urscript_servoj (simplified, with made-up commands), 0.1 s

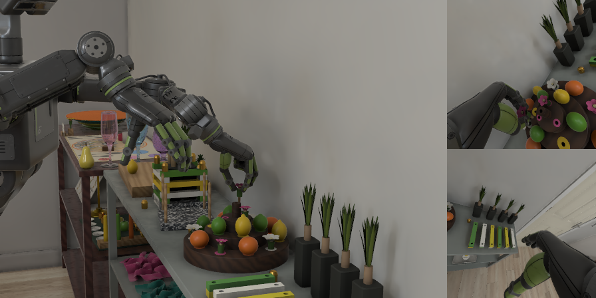R joints 78 87 -52 110 -103 84 -146, 433 -454 318, 0 0 -100, 98 -22 0, 96, tips 15 -12 123, 21 106 124, 4 106 125, -13 107 122, -28 104 102. L joints 86 7 -90 79 44 -80 71, 589 -35 167, 9 12 -99, -99 6 -8, 10, tips 15 -32 124, 24 -55 125, 6 -58 125, -10 -43 56, -22 -42 51. Torso joints 427. Base. Camera 584 -1655 580, -2 98 -19, 100 2 1
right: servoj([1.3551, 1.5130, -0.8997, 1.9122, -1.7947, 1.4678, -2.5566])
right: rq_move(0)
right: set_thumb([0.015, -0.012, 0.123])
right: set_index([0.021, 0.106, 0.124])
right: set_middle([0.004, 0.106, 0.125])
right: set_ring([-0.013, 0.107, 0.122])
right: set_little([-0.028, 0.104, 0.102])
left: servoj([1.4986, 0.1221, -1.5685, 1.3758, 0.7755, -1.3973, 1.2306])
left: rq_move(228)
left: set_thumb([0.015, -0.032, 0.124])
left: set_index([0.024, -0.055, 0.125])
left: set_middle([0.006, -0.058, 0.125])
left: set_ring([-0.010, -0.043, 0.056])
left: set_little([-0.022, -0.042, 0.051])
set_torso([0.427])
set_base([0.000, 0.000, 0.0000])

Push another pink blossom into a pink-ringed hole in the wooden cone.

left: servoj([1.4899, 0.1229, -1.5668, 1.3748, 0.7697, -1.3868, 1.2376])
left: rq_move(255)
left: set_thumb([0.015, -0.040, 0.122])
left: set_index([0.023, -0.052, 0.124])
left: set_middle([0.005, -0.053, 0.123])
left: set_little([-0.021, -0.041, 0.052])
set_base([0.000, 0.000, 0.0001])
